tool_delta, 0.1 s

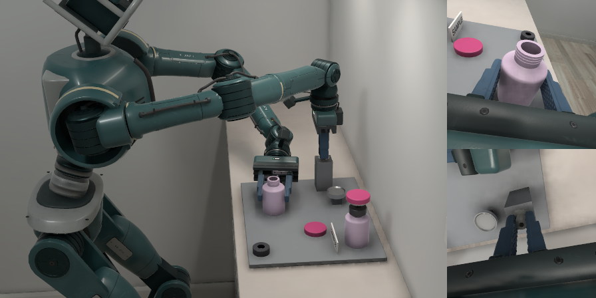R 215 815 1685, 0 100 -1, -1 1 100, 14. L 82 871 1572, -13 26 -96, -99 0 13, 53. Base. Camera 928, -2 43 90, 100 4 0

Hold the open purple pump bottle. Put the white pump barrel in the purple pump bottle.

R499500469500500500487 L500500500500500500491 B500500500
